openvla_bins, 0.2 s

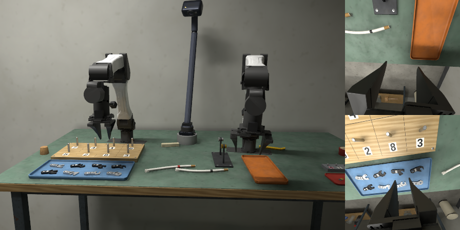R -260 83 1073, -1 99 14, 100 1 1, 31. L 255 118 935, -5 98 19, 97 10 -21, 75. Camera 406, 0 -98 -19

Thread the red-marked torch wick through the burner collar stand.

148 128 126 123 99 123 105 128 128 128 128 128 128 255
